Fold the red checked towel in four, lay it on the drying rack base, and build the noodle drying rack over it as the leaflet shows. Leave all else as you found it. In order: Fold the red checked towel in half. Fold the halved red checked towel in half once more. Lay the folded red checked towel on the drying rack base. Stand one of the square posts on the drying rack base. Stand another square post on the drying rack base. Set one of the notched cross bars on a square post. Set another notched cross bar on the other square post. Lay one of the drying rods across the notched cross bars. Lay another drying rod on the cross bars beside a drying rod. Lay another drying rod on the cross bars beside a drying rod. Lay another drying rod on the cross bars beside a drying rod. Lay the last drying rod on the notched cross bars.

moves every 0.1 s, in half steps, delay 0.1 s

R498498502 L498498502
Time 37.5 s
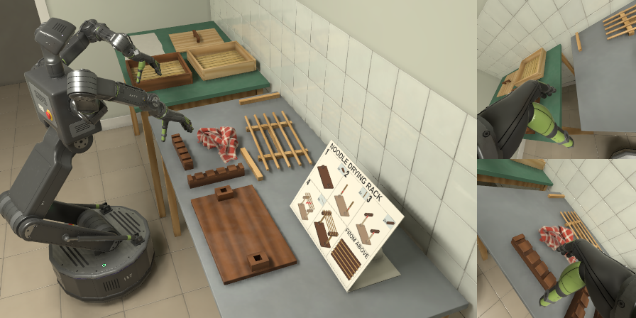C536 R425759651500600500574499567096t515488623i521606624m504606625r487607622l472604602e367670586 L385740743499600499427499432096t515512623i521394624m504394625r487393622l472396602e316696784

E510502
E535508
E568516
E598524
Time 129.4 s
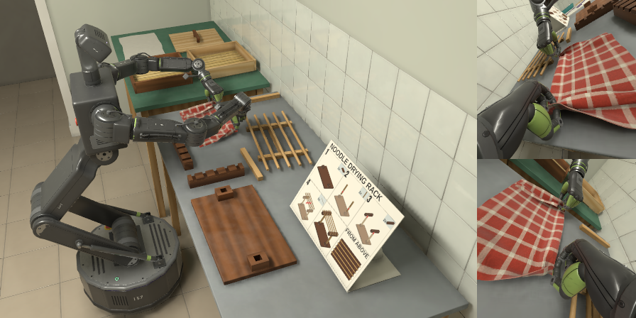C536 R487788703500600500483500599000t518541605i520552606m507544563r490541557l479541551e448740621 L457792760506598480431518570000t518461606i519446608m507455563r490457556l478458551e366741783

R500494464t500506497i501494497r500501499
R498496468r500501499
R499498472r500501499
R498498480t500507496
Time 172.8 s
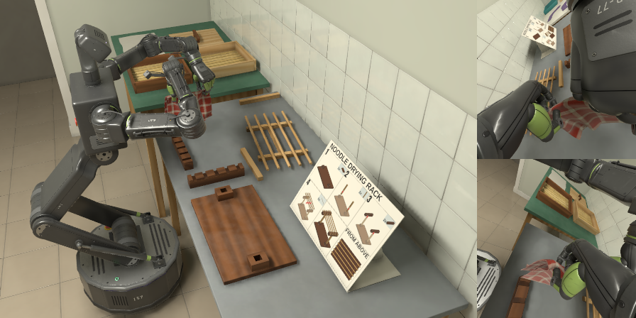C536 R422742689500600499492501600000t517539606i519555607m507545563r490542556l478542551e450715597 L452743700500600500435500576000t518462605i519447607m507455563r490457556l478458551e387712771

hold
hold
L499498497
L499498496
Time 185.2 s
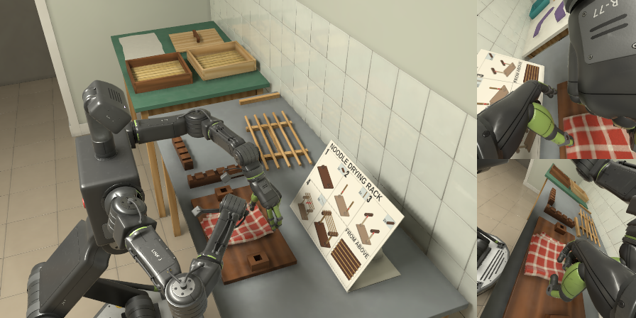C536 R481765518498600507492493599016t517525606i517569607m506544574r490540566l479539559e461728422 L511766529498600507435493575096t516511623i522400626m506399626r490460566l479461559e455721607

Lm500498500
Ri500500501
Rt500497506i500505508m500500507
Rt501486515i500517516m499508528
Rt501474517i504530515m499535546
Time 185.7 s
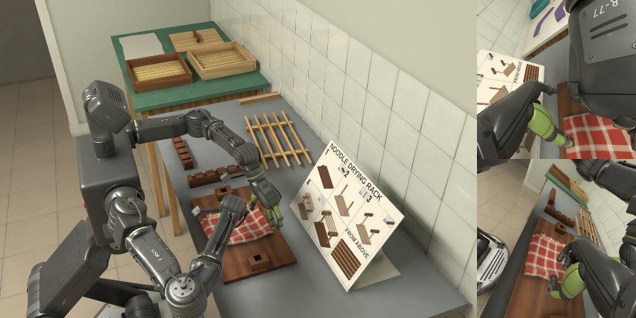C536 R481765518498600507492493599020t517523611i517573614m506543580r490540566l479539559e461728422 L511766529498600507435493575096t515512623i523398626m506393625r490460566l479461559e455721607

Rt498469509i506528507m500558540
Rt497478501i505516500m501551519
Ri503506499m501526502
Rt499496499m501510499
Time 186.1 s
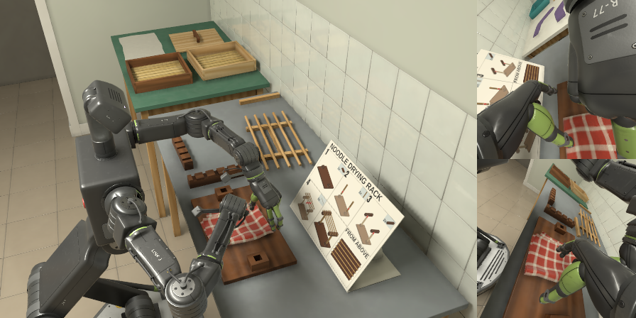C536 R481765518498600507492493599096t516490624i522605625m506600626r490540566l479539559e461728422 L511766529498600507435493575096t515512623i523398626m506393625r490460566l479461559e455721607

hold
hold
B500501500
B500505497
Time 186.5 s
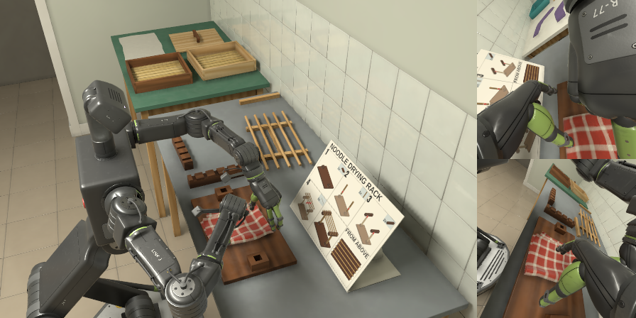C536 R481765518498600507492493599096t515488623i523604625m506606625r490540566l479539559e461728422 L511766529498600507435493575096t515512623i523398626m506393625r490460566l479461559e455721607

R497498503 B500514492
B500524487
L495496509498500499500 B500533482
B500541477
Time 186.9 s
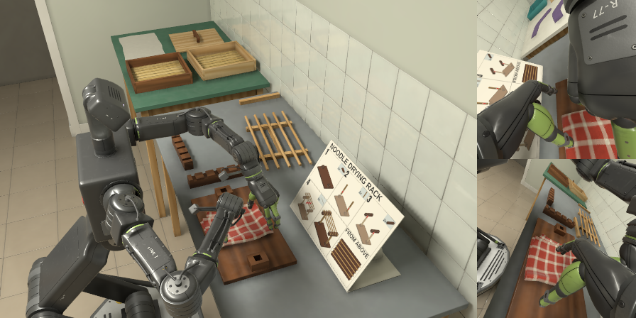C536 R479766521497600507494492600096t515488623i523604625m506606625r490540566l479539559e457728426 L509766530498600508436493577096t515512623i523398626m506393625r490460566l479461559e455721611

B500548473
B501555469
B501560466
B502564464
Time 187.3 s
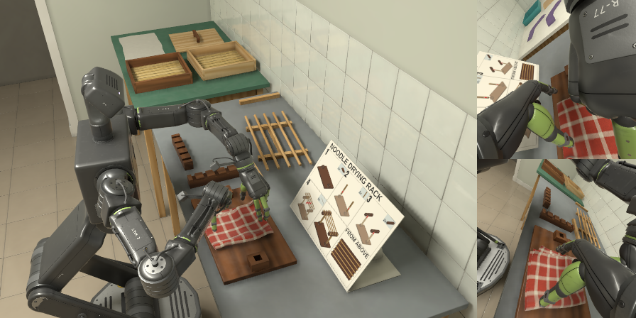C536 R470765535498600507503493600096t515488623i523604625m506606625r490540566l479539559e442728440 L501766542498600507444493582096t515512623i523398626m506393625r490460566l479461559e454721625

B502567463
B502569462
B501570461
B501568461
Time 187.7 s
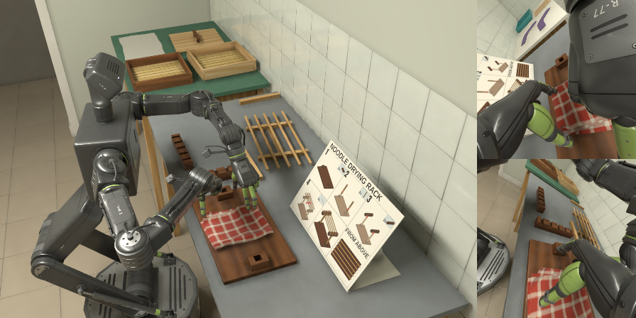C536 R463765551499600507513493599096t515488623i523604625m506606625r490540566l479539559e423728462 L494766556499600507452493588096t515512623i523398626m506393625r490460566l479461559e456721644

B501566462
B502563464
B501559467
R500498502 B501553471
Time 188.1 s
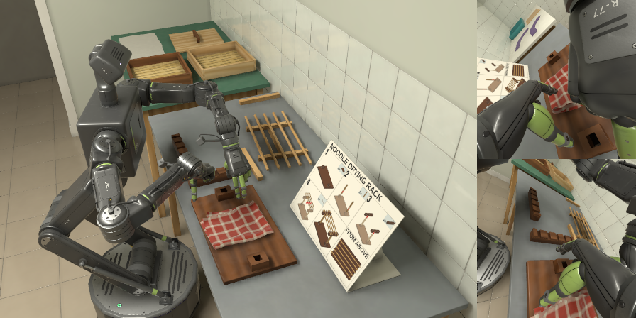C536 R455765572500600507526493596096t515488623i523604625m506606625r490540566l479539559e405728486 L486766572500600507464493593096t515512623i523398626m506393625r490460566l479461559e459721663

B501547474
B500539478
B500530483
B500521488
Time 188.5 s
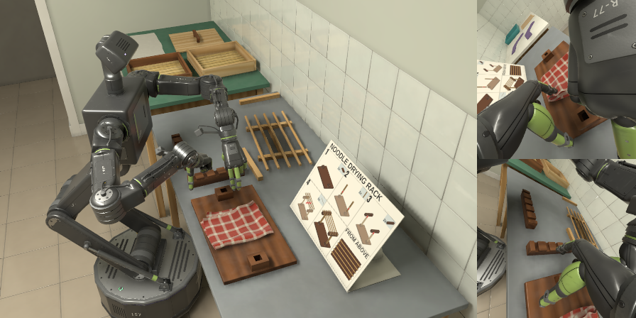C536 R452765586500600507533493594096t515488623i523604625m506606625r490540566l479539559e395728504 L483766584500600507471493595096t515512623i523398626m506393625r490460566l479461559e463721676

B500512493
hold
hold
B500500500
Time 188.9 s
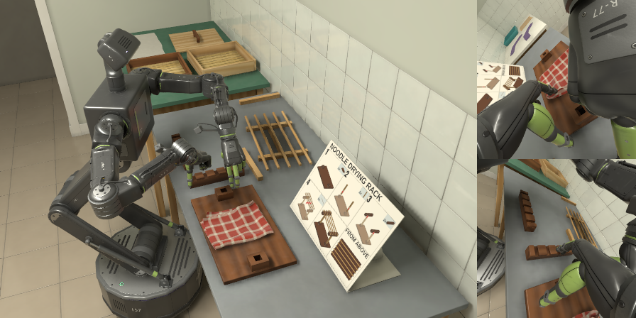C536 R452765589501600507535493594096t515488623i523604625m506606625r490540566l479539559e392728510 L483766586501600507472493596096t515512623i523398626m506393625r490460566l479461559e465721680

hold
hold
hold
hold
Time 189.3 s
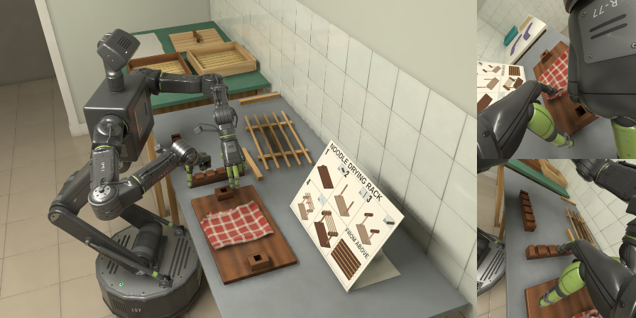C536 R451765588501600507535493594096t515488623i523604625m506606625r490540566l479539559e392728510 L483766586501600507472493596096t515512623i523398625m506393625r490460566l479461559e465721680

hold
hold
hold
hold
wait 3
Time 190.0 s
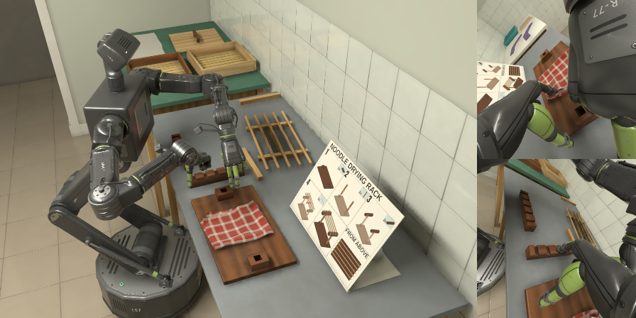C536 R451765589501600507535493594096t515488623i523604625m506606625r490540566l479539559e392728510 L483766586501600507472493596096t515512623i524397625m506393625r490460566l479461559e465721680

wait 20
L499498510500496500500t500482502i500510500m500512500
L502498522500490500500
L506498538500484498500t500485501i500510499m500512500
L507500552500476498500t500489500i500509499m500512500
L509500567500470500500t500488500i500512500m500512500
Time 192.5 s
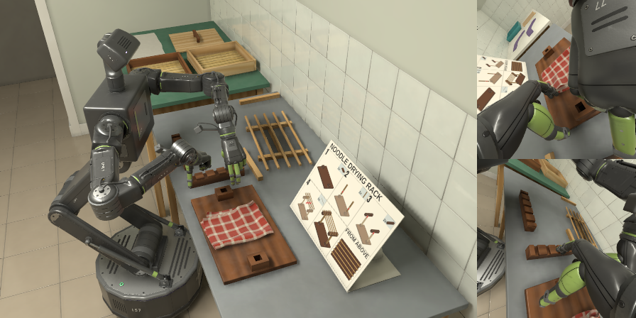C536 R451765588501600507535493594096t515488623i523604625m506606625r490540566l479539559e392728510 L484766590501600507466493594073t515495625i523408625m506406625r490460566l479461559e465720684

L511500575498466500500t500488500i500513500m500512500
L512500579500464498500i500511500m500512500
L512502579500464498500t500498500i500505500m500505500e498486560
L512502579500462498500t500498500i500503500m500505500
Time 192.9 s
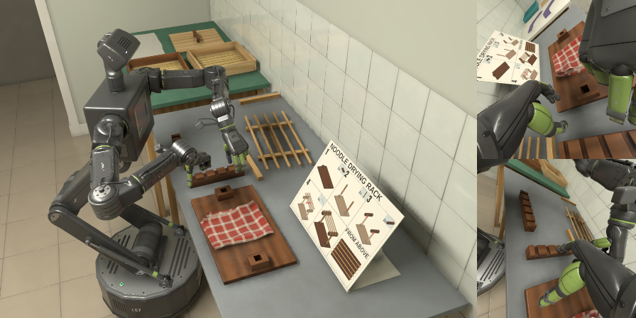C536 R451765589501600507535493594096t515488623i523604625m506606625r490540566l479539559e392728510 L486767603500600507447494584047t515482625i523422625m506420625r490460566l479461559e466719698

L512502579500462500500t500498499m500501500
L512500579500464500500t500499500m500502500
L514500579500464498500t500496500i500503500m500502500
R503498508500502500500 L512502579502464498500t500501500i500499500m501500500
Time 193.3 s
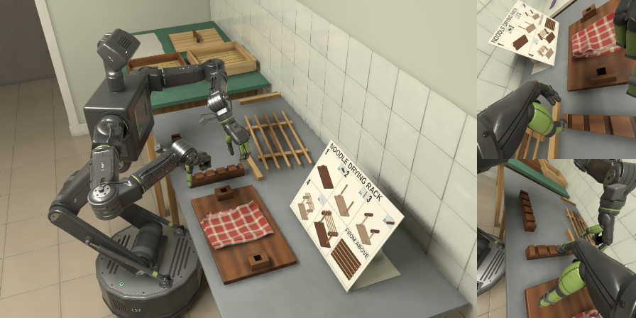C536 R451765589501600507535493594096t515488623i523604625m506606625r490540566l479539559e392728510 L489768622499600506423495564038t515479624i523426625m506425625r490460566l479461559e465718712

R512500515500506500500t500505501i501494500m500494500 L512502579502464500500i500499500m500501500e487494548
R525504528498514500500t500512501i501488500m500488500 L512502579500462500500i500499500e485492548
R540506540498520500500t500515501i500488500m500488500 L512502579500462500500
R554508557498528500500t500513500i500488500m500488500 L514502581500464498500
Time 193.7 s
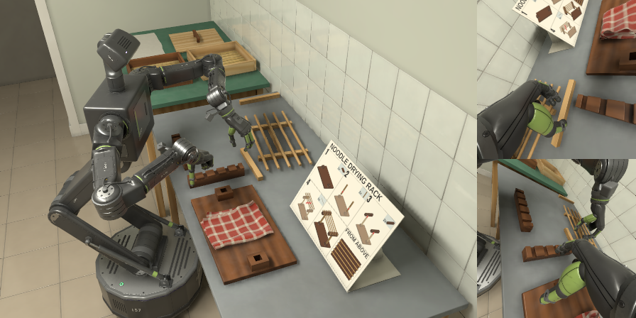C536 R454766591501600507539493592089t515494624i524597625m506599625r490540566l479539559e396729511 L492769639498600506408496540038t515480624i523426625m506427625r490460566l479461559e462717723

R565510568496534500500t500512500i500487500m500488500 L514502579500464498500
R570510576496536500500t500513500i500488500m500488500 L512502579500462500500
R572510577496538500500t500513500i500489500m500488500 L510502579500464500500
R572512575496538500500t500509500i500495500m500490500 L512500579502464498500e479496536
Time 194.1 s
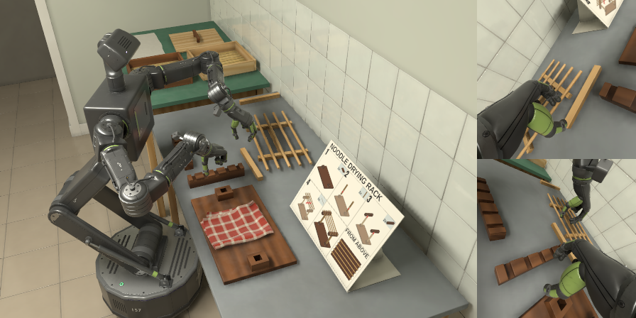C536 R468768605501600505559496580056t515511624i524580625m506584625r490540566l479539559e415733519 L495769656497600505401496513038t515480624i523426625m506427625r490460566l479461559e458718733

R574510575498538500500t500502500i500496500m500495500 L512500579502464498500e478496538
R573512573498538500500t500502500m500497500 L512500577500464498500e477498534
R572512573496538500500t500502500i500497500 L512502579500462500500
R570512574496536500500i500499500 L512502579500462500500
